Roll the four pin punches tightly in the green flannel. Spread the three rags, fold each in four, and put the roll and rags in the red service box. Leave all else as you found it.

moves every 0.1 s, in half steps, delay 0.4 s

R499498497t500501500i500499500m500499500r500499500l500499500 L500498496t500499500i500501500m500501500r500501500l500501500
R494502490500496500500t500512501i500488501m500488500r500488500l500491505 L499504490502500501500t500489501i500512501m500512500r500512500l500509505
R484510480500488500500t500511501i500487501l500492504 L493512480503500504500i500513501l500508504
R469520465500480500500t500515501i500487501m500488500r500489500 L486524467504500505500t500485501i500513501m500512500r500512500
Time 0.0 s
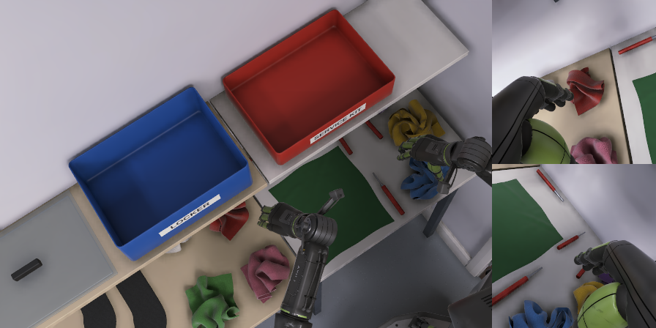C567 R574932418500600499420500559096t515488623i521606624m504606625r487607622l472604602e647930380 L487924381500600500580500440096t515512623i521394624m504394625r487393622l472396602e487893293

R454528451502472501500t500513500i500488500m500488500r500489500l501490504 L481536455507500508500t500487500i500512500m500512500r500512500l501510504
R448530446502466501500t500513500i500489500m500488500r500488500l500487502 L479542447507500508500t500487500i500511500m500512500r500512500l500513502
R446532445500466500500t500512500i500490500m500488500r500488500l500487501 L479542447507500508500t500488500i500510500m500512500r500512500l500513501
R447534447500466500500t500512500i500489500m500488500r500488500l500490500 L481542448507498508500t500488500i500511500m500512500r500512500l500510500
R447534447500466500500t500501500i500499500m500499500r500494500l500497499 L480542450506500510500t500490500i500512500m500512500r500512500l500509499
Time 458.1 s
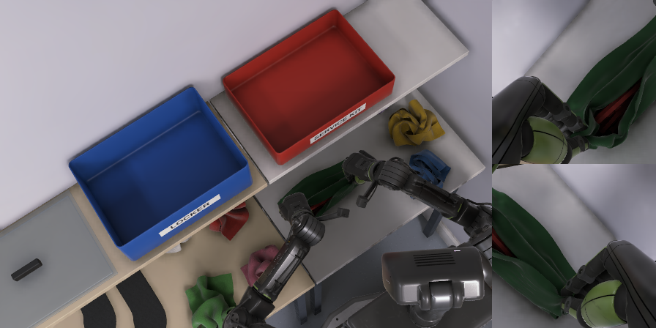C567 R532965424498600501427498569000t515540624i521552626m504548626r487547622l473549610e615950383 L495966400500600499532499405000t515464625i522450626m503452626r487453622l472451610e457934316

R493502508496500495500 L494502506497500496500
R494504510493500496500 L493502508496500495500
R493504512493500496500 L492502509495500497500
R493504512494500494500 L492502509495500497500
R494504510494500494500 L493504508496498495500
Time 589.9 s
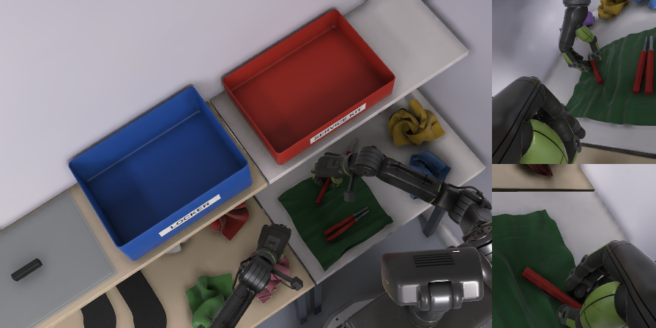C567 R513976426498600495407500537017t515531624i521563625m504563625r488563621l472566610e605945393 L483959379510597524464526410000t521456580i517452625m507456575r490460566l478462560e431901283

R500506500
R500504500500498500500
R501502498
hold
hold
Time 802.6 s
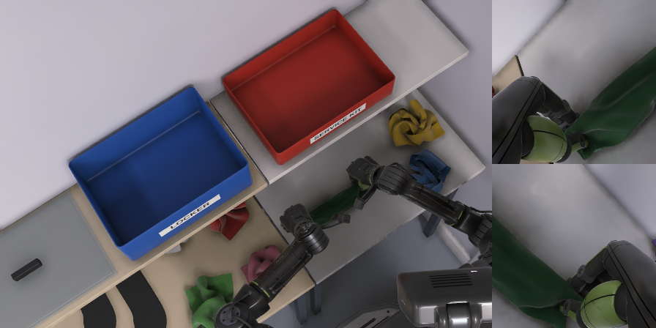C567 R536978424504600496435505576000t516537625i522553626m502550626r487547622l472549609e617949376 L495976395502600497542497409000t517461625i521446627m504447627r487453621l472451610e455916316

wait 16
R501496498 L499498497
R501494498 L499496497
R500492500 L501494498
R500490500 L501492498
R501490498 L501490498
R501490498 L501490498e497490505
R501490498 L501490498
R501492498 L501492498
R501494498 L498494499
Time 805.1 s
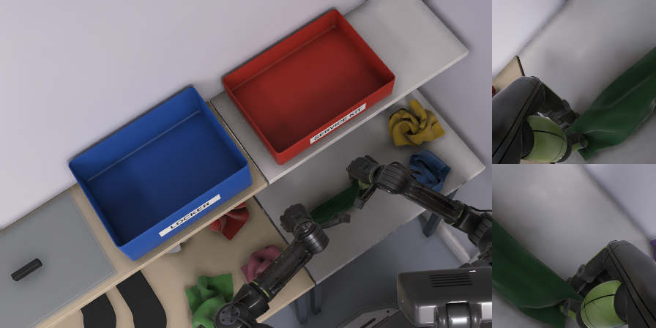C567 R536977424504600496435505575000t516538624i522553626m502549626r487547622l472549609e617949377 L495976395502600497542496409000t517461625i521446627m504447627r487453621l472451610e454915316

hold
L501496498
hold
hold
hold
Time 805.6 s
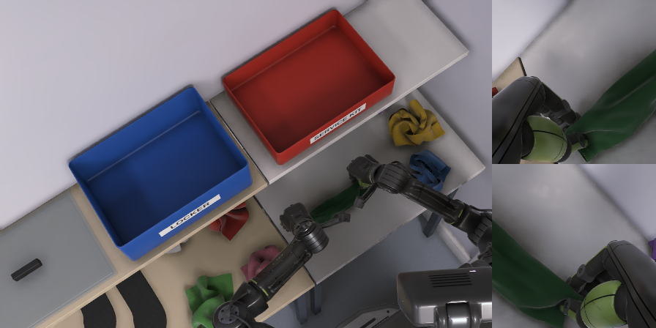C567 R536975424504600496435505576000t516538624i522553627m502549626r487547622l472549609e617948377 L495974395502600497542496409000t517461625i521446627m504447627r487453621l472451610e454914316

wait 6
R499494497 L501496498
L501494498
R501492498 L501492498
R501490498 L501490498
R501488498 L500488500
R501490498 L498490499
R500490500 L499492497
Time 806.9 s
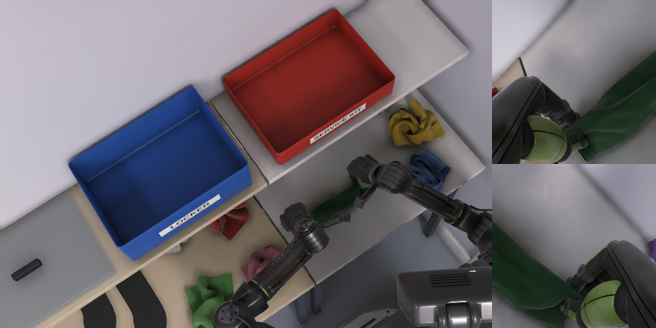C567 R536975424504600496435505576000t516538624i522553627m502549626r487547622l472549609e617948377 L495974395502600497542496409000t517461625i521446627m504447627r487453621l472451610e454914317

L499492497
R501494498
hold
R501496498
hold
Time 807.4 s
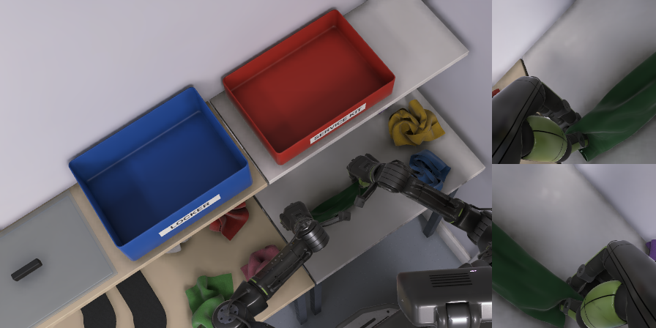C567 R536973424504600496435505576000t516538624i522553627m502548625r487547622l472549609e616948378 L495972395502600497542496409000t517461625i521446627m504447627r487453621l472451610e454913317

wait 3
L501496498
R501494498 L501494498
R501492498 L501490498
R501490498 L499490497
R501488498 L499490497
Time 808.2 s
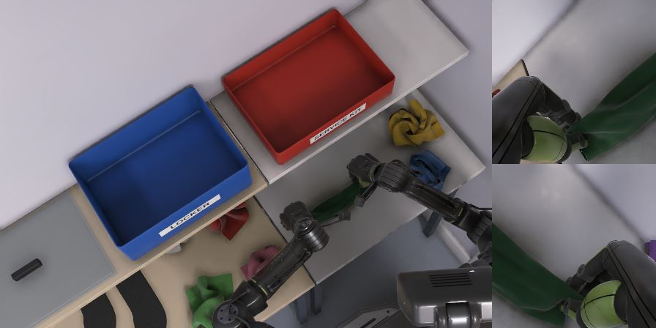C567 R536972424504600496435505576000t516538624i522554627m502548625r487547622l472549609e616948378 L495971395502600497542496409000t517461625i521446627m504447626r487453621l472451610e453913317

R501490498 L501488498
R501492498 L501490498
L501492498
R501494498
hold
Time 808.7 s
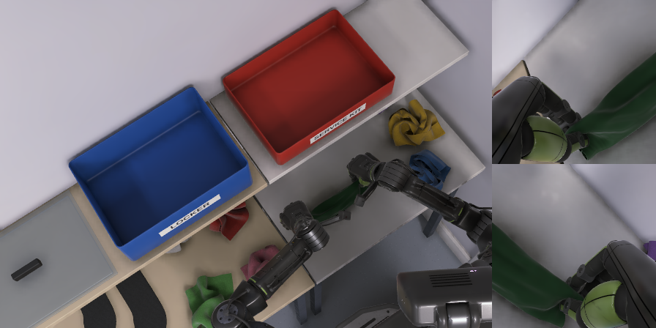C567 R536971424504600496435505576000t516538624i522554627m502548625r487547622l472549609e616948379 L495970395502600497542496409000t517461625i521446627m504447626r487453621l472451610e453912317

hold
hold
hold
hold
hold
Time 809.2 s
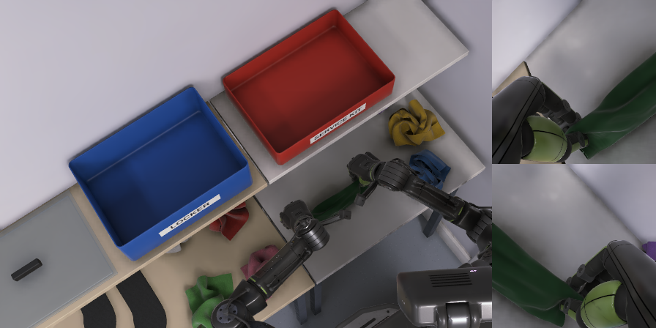C567 R536970424504600496435505576000t516538624i522554627m502548625r487547622l472549609e616948379 L495969395502600497542496409000t517461625i521446627m504447626r487453621l472451610e453912317

L499496497
R499494497 L499494497
R499492497 L499492497
R501490498 L499490497
R501490498 L499488497
L501488498
R501492498 L501490498
R501490498 L501490498
L499490497
R501494498
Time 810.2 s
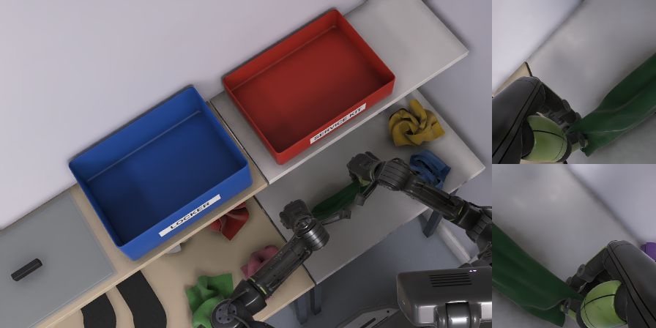C567 R536969424504600496435505576000t516539624i522554627m502548625r487547622l472549609e616947379 L495968395502600497542497409000t517460625i521446627m504447626r487453621l472451610e453911317

R501494498
hold
hold
hold
hold
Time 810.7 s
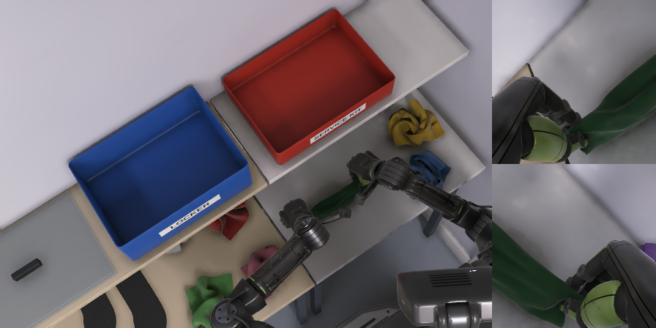C567 R536968424504600496435505576000t516539624i522554627m502548625r487547622l472549609e615947380 L495966395502600497542497409000t517460625i521446627m504447626r487453621l472451610e453911317

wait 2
R502496497 L502494497
R503494495 L503494495
R507492492 L504492493
R508492491 L502492492
R507492488 L502492492
R507492488 L503492490
R506492490t504536481 L503490490
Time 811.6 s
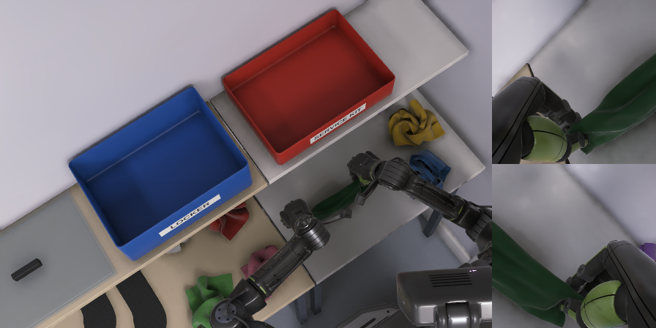C567 R537968423504600496435505576000t516539624i522554627m502548625r487547622l472549609e615947380 L496966395502600497542496409000t517460625i521446627m504447626r487453621l472451610e453911317

R506490490 L505490491
R506490490 L504492493
R506492490 L505492491
R506492490 L503492490
R506492490 L503492490
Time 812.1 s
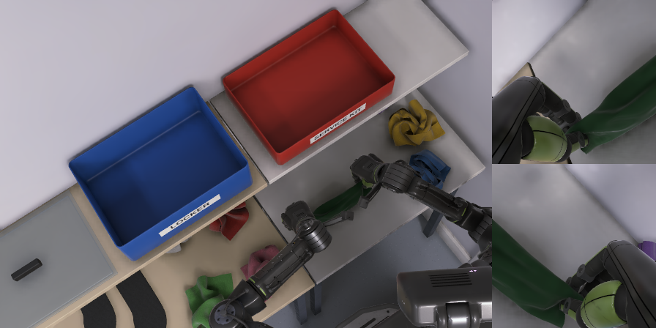C567 R538966421504600497435505576000t516539624i522554627m502548625r487547622l472549609e617947379 L497965393502600497542497409000t517460625i521446627m504447626r487453621l472451610e452910317

R505492491 L502492492
R504492493
hold
L501496498
hold
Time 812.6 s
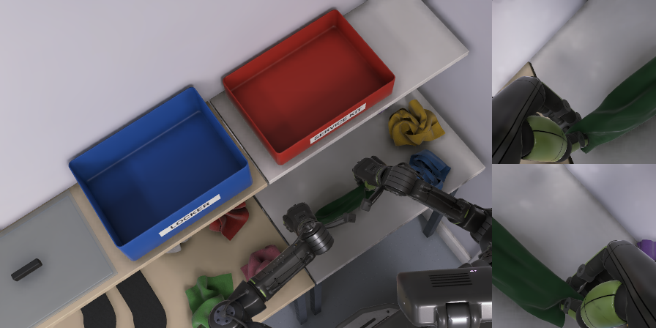C567 R540965418504600496435505576000t516539624i522554627m502548625r487547622l472549609e618948378 L498963391502600497542497409000t517460625i521446627m504447626r487453621l472451610e452910316

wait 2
R503498495 L503496495
R504500493 L504498493
R508502491 L506500490
R509502489 L505502487
R507502488 L506502485e498496499
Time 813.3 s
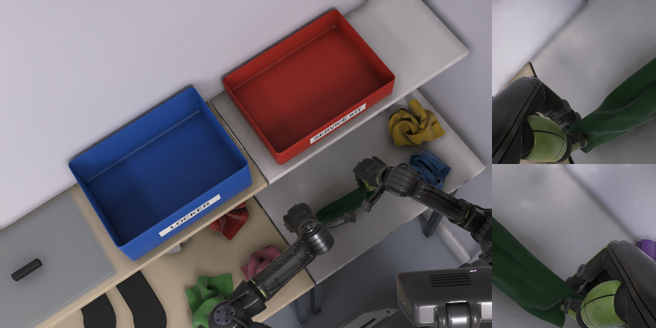C567 R540964418504600496435505576000t516539624i522554627m502548625r487547622l472549609e619948378 L498963391502600497542496409000t517460625i521446627m504447626r487453621l472451610e452910316

R507502488 L505502487
R507504488 L507502488
R507504488 L508502486
R508502486 L508502486
R508502486 L507502488
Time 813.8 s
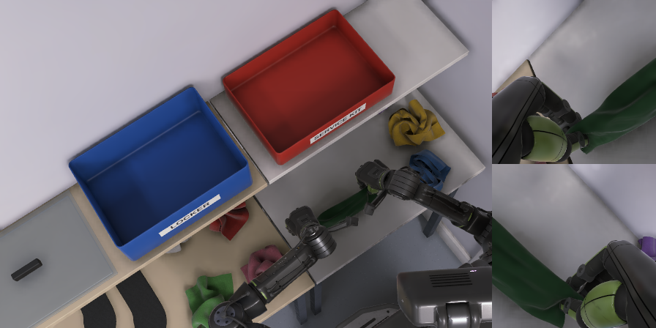C567 R541966416504600496435505576000t516539624i522554627m502548625r487547622l472549609e621948376 L500964389502600497542496409000t517460625i521446627m504447626r487453621l472451610e452911316

R507504488 L507502488
R507504488 L507502488
R509504489 L507502488
R509502489 L507502488
R507502488 L505502487
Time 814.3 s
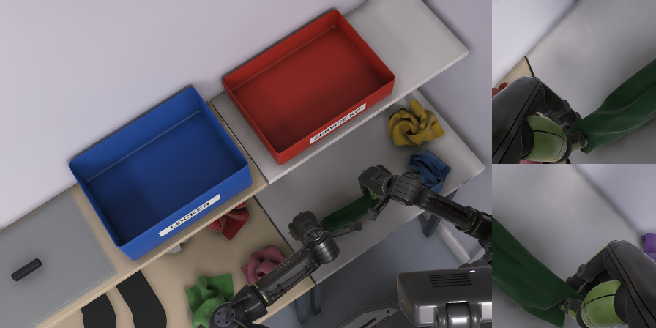C567 R543967413504600496435505576000t516539624i522554627m502548625r487547622l472549609e623949374 L501966386502600497542496409000t517460625i521446627m504447626r487453621l472451610e452912315

R507504488 L505502487
R506502490 L506502490
R505500491 L505500491
hold
hold
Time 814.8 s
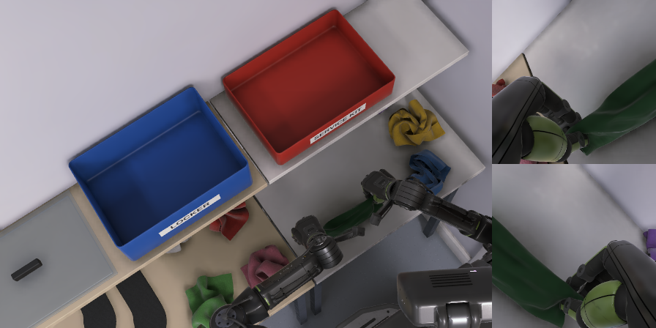C567 R545969410504600496435505576000t516539624i522554627m502548625r487547622l472549609e626949371 L503967383502600497542496409000t517460625i521446627m504447626r487453621l472451610e452913314

hold
hold
hold
R500496500497500498500 L498496499498500499500
R500496500493500496500 L498496499495500497500
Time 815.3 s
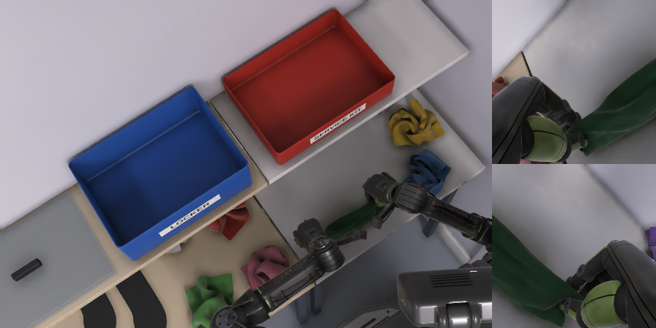C567 R546970409504600496435505576000t516539624i522554627m502548625r487547622l472549609e627950370 L504968381502600497542496409000t517460625i521446627m504447626r487453621l472451610e452914314

R500498500490500494500 L498496499490500494500
R499498502489500491500 L499496502487500490500
R499496502487500490500 L499498502487500490500
R497496501486500492500 L498498499487500490500
R497496501486500492500 L498498499487500490500
R499496502486500492500 L497496501486500492500
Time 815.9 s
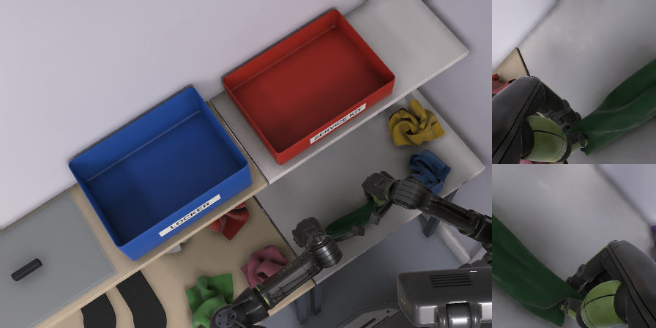C567 R546970409506599492435511575000t516539624i522554627m502548625r487547622l472549609e625949372 L504968382504600492542491410000t517460625i521446627m504447626r487453621l472451610e452914314

R499496502487500490500 L499496502486500492500
R500498500485500489500 L499498502487500490500e500488509
R500498500484500491500 L497498501487500490500
R499496502486500492500 L498496499486500492500
R499498502487500490500 L498498499484500491500
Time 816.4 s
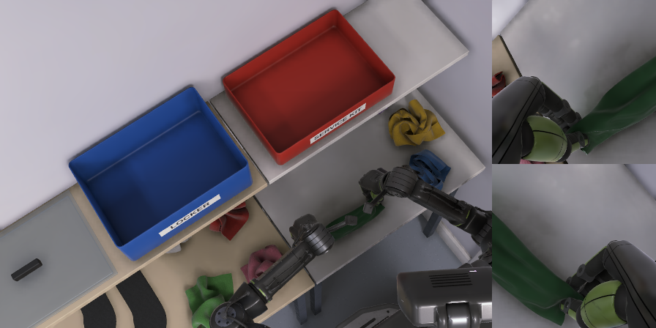C567 R546970409515596477437527573000t516539624i522554627m502548625r487547622l472549609e619948377 L504968382513597478540475412000t517460625i521446627m504447626r487453621l472451610e452912316

R497498501487500490500 L497498501485500489500
R497498501486500492500 L497498501487500490500
R500498500486500492500e487484523 L498498499487500490500
R499496502487500490500 L500496500487500490500
R499498502487500490500e488482525 L499496502486500492500
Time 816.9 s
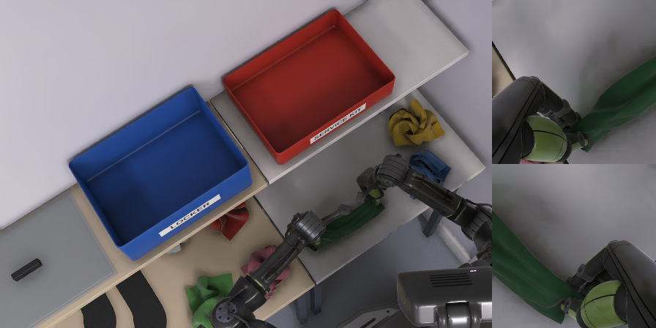C567 R546970409524590465440542568000t516539624i522554627m502548625r487547622l472549609e613947381 L504968382522591465537459417000t517460625i521445627m504447626r487453621l472451610e453910318

R497498501486500492500 L497498501486502492500
R500498500486500492500e487482523 L498498499487500490500
R500498500486500492500 L498498499487500490500
R499498502487500490500e488482521 L500498500487500490500
R498498499488500493500 L500498500490500494500
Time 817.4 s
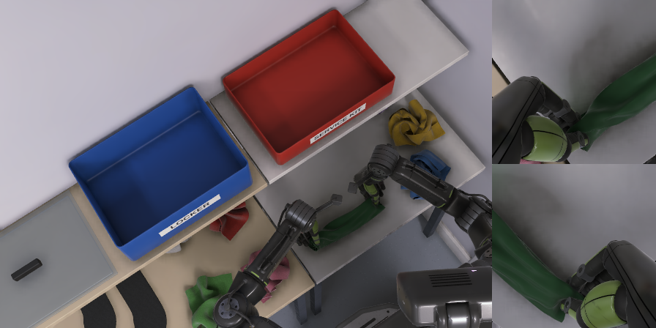C567 R545970410531583453444556561000t516540624i522554627m502548625r487547622l472549609e609943386 L504968383529584453533446423000t517460625i521445627m504447626r487453621l472451610e455910321

R500496500491500495500e496486516 L498498499493500496500
R501496498
L499496497498500499500
hold
hold
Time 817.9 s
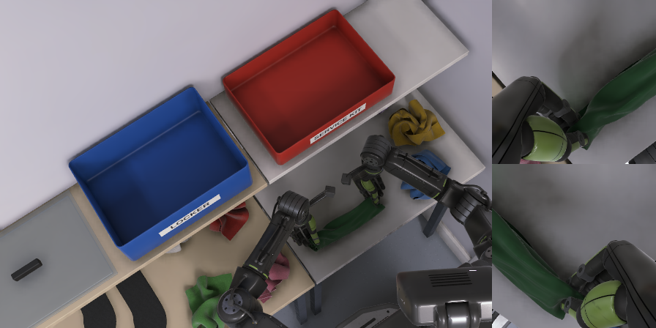C567 R545970410537575444449566555000t516540624i523554627m502547625r487547622l472549609e605939391 L503968383535576445529435429000t517460625i521445627m504448626r487453621l472451610e457911324

hold
R498498503503500502500 L497498501503500502500
R496496507507500504500e507490508 L494498506507500504500
R492496509510500506500e512486511 L492496509512500507500
R490496513514500508500e513490510 L490496513516500509500
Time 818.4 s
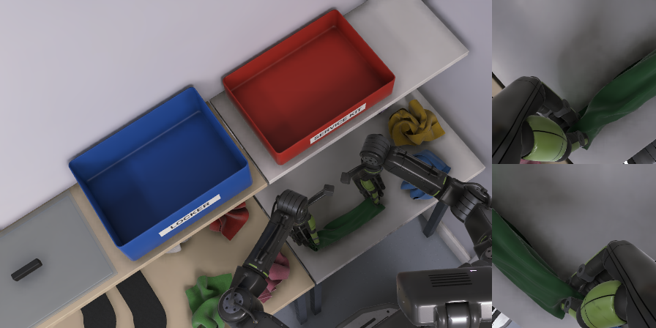C567 R545970410537573443449567553000t516540624i523554627m502547625r487547622l472549609e606938392 L503968383536574443528434431000t517460625i521445627m504448626r487453621l472451610e458911324

R489498515516500509500e511496504 L489498515516500509500
R489498515515500511500 L489498515515500511500
R489498515515500511500 L489496515515500511500
R491498516516500509500 L488498514516500509500
R489496515516500509500 L488498514516500509500
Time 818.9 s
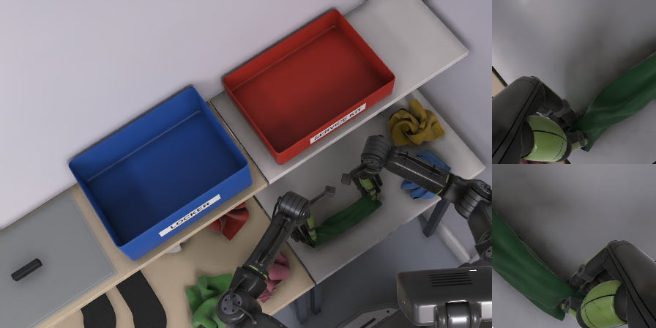C567 R544970412534579449446561558000t516540624i523554627m502547625r487547622l472549609e608936394 L502968385532580450531441426000t517460625i521445627m504448626r487453621l472451610e457910323

R489496515515500511500 L489498515516500509500
R488496516515500511500 L488498516515500511500
R488496518516500509500 L488498518515500511500
R486496522516500509500 L486496522514500508500
R485496523515500511500 L483496522514500508500
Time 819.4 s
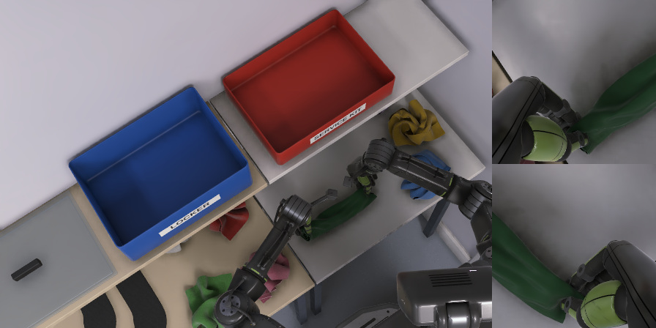C567 R540971418525589462441545567000t516540624i523554627m502547625r487547622l472549609e611936394 L498969391523590463536457417000t517460625i521445627m504448626r487453621l472451610e456909322

R484498525515500511500 L482496524516500509500e500494504
R484498525516500509500e492508493 L484496525516498509500
R482496524516500509500e491508492 L482496524515498511500
R484494525516500509500 L482496524515500511500
R484496525515500511500 L483496527516500509500
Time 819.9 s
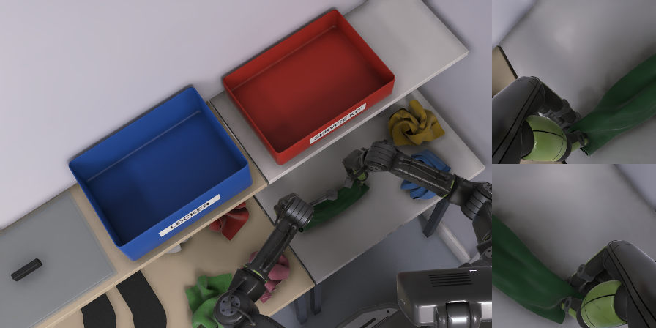C567 R536971425517595475437530572000t516541624i523555627m502547625r487547622l472549609e612937393 L494969398515596476539472413000t517459625i521445627m504448626r487453621l472451610e455909322

R484498525515500511500 L483498527516500509500
R484496525514500508500 L482498524515500511500
R483496527514500508500 L482498524513500510500
R481496526511500509500 L482498524512500507500
R483496527509500505500 L482498524510500506500
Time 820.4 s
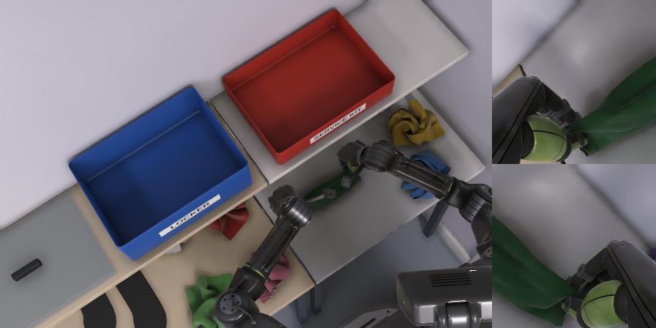C567 R530971433508599489435514575000t516541624i523555627m502547625r487547622l472549609e611938392 L488969406506599489542488410000t517459625i521445627m504448626r487453621l472451610e456909323

R483494527507500504500 L481498526
R483496527505500503500 L483496527503500502500
R483498527503500502500 L483496527503500502500
R481496526503500502500 L481496526503500502500
R483496527503500502500 L481496526503500502500e511492518
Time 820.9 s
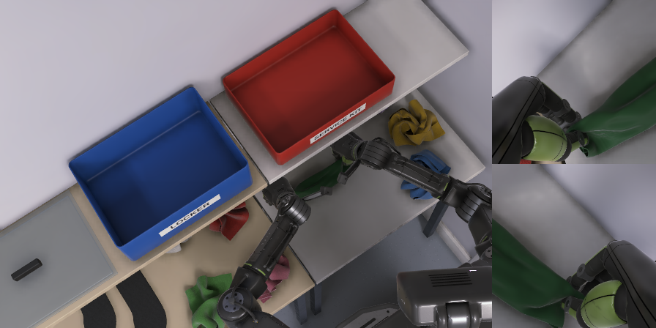C567 R525971441502600499435502576000t516541624i523555627m502547625r487547622l472549609e609938392 L483969414499600500542500409000t517459625i521445627m504448626r487453621l472451610e457910324

R483494527 L481496526503500502500e511492518
R483496527503500502500 L480496528503500502500e514494517
R483496527 L483496527503500502500
R483496527503500502500 L481496526
R481496526 L481498526503500502500
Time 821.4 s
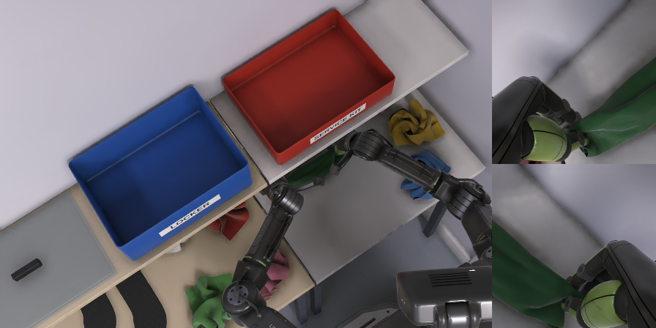C567 R520971450500600502435499576000t516541624i523555627m502547625r487547622l472549609e603936394 L478969422498600502542503409000t517459625i521444627m504448626r487453621l472451610e460909327

R483496527503500502500 L481498526
R481494526 L484496525504500500500
R483496527503500502500 L483496527
R484496525 L482496524503500502500
R487496520 L485496519
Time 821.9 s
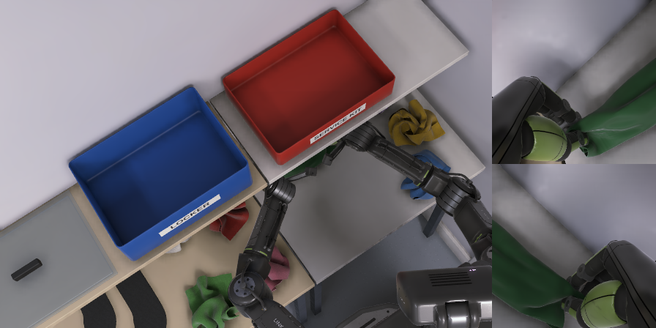C567 R515972458499600504435496576000t516541624i523555627m502547625r487547622l472549609e596933397 L472969431496600504542506409000t517459625i521444627m504447626r487453621l472451610e464908332

R490494513502500501500 L490496513
R494494506 L495496504
R498496499502500501500 L498496499502500501500
hold
hold
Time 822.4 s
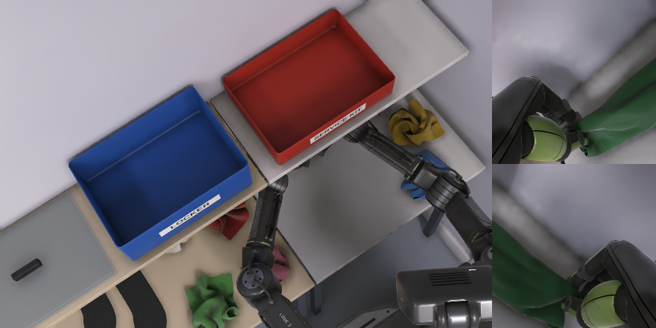C567 R510972465498600505435494576000t516541624i523555627m502547625r487547622l472549609e589928399 L468969438495600506542508409000t517459625i521444627m504447626r487453621l472451610e469907337

hold
hold
R501498498 L500498496
R501500498 L502502497
R499502497 L501506498
R499506497 L501508498
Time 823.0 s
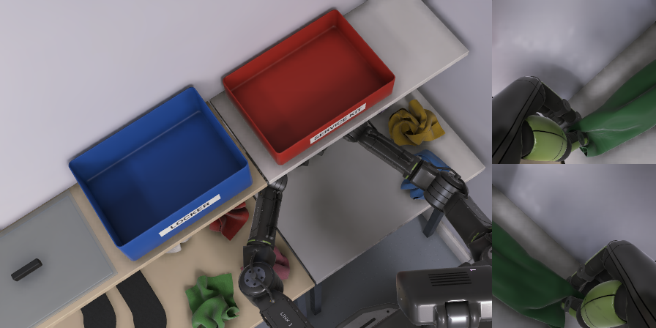C567 R509971466497600506435493575000t516541624i523555627m502547625r487547622l472549609e588928399 L467969439495600507542508409000t517459625i521444627m504447626r487453621l472451610e470907338

R500508496 L502508497
R500506496 L502508497
R499506497 L502508497
R499506497 L502508497
R500504496 L502506497
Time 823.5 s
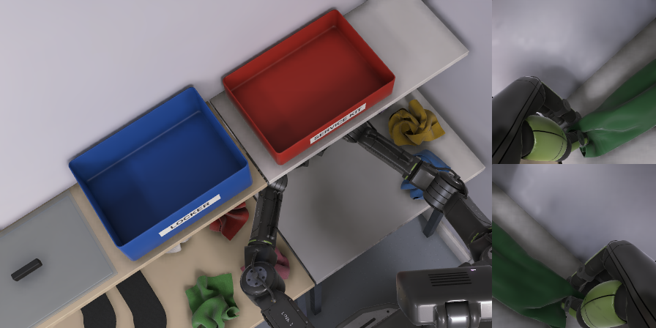C567 R509973466497600506435493575000t516541624i523555627m502547625r487547622l472549609e588928398 L467971439495600507542508409000t517459625i521444627m504448626r487453621l472451610e471908338

R500504496 L501504498
hold
hold
hold
hold
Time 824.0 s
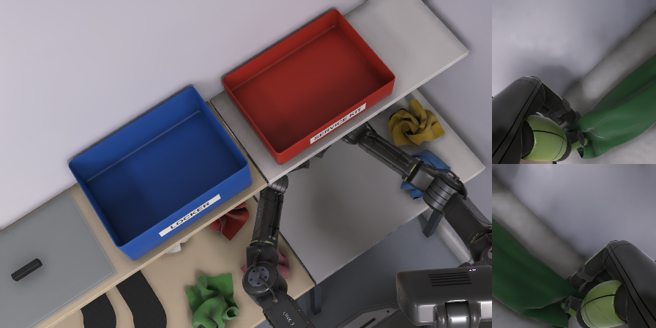C567 R509975465497600506435493575000t516541624i523555627m502547625r487547622l472549609e587928398 L468974439495600507542508409000t517459625i521444627m504448626r487453621l472451610e472909338

hold
hold
R499494497t504533482 L500496496
Rt503525487i497480491m502496496r500504500l500504500 L500494496t502471486i498519492m500507496r500497501l500497500
Rt501507496i498495497m501506499r500507499l499510501 Lt499491495i499503498m500498498r500491500l500492500
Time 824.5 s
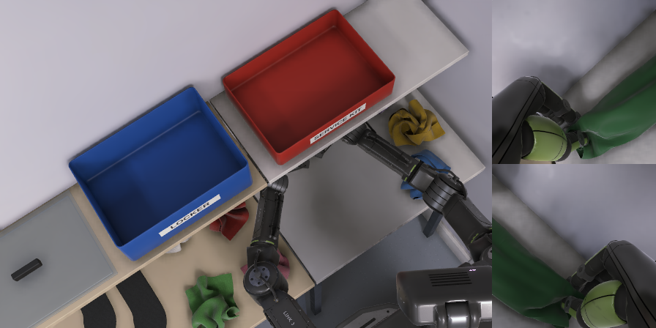C567 R509976465497600506435493575000t516541624i523555627m502547625r487547622l472549609e587929398 L468974439495600507542508409000t517459625i521444627m504448626r487453621l472451610e473910338

Rt500492501i499506499m501513501r500518502l499517501 Lt498508499i500494499m500490499r500487500l500485500
Rt500488502i501510500m500514501r500514501l500511500 Lt499512499i501490499m500490499r501491500l500485500
Rt500487502i500508498m502513501r500509500 Lt498513500i501492498m500491500r500491500l500491500
Rt500493501i500504499m501506500l501503499 Lt499507500i500496499m500496500
Rt500498500i500499499m501501500 Lt500502501i500501500m500499501r500496500
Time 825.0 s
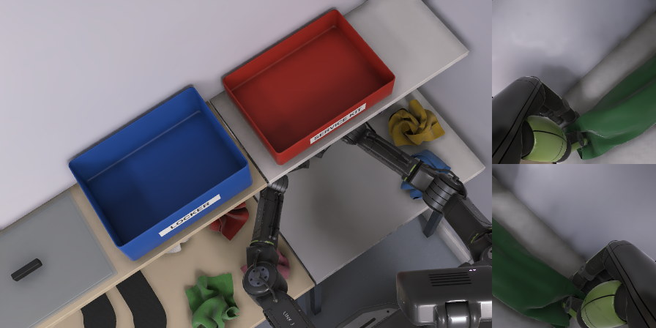C567 R509975465497600506435493575000t515542623i520557627m503552624r487551621l471555610e587928398 L468974439495600507542508409000t516459624i520443627m504445625r487448621l472446610e473909338

Rt500501500m500498500 Lt500498500i500499500r500502500l501503500
Lt501491498i500502499m500502499
Lt502484496i500506498m500504498r500504500l500504500
hold
hold
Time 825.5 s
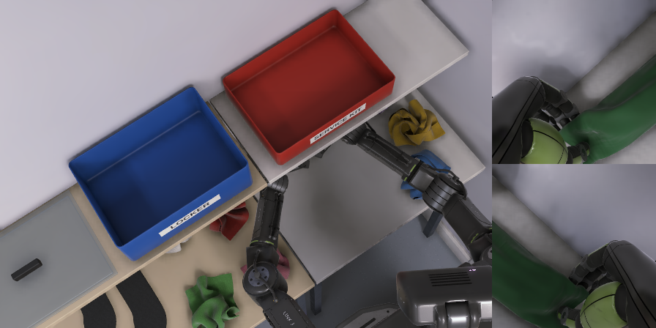C567 R509975465497600506435493575020t515529625i521564625m504565625r487563622l472565609e587928398 L468974439495600507542509409020t515471624i521436625m504436625r487437621l472435610e473909338

Lt500499500r500501500
R502496497 Lt499502501i500500501m500500501r500501500l500501500
Lt499504502i500499501
Lt499505502r500501500l501501500
Lm500501500r500502500l501502500
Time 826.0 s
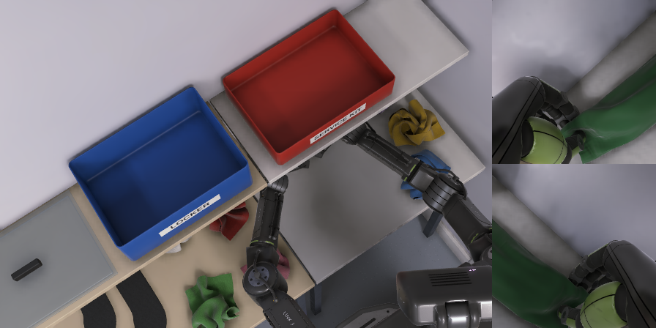C567 R509975465497600506435493575018t515530625i521563625m504563625r487563622l472566609e587928398 L468974439495600507542508409002t517457621i521441624m504439624r487441621l472439610e473909338

hold
Lt500502500
R501494498 L501492498i500499500r500501500
R502486497 L500486496
R504478497 L498478495t500501501
R507472499 L495472493
R511468497502500501500 L498468487502500501500e479484493
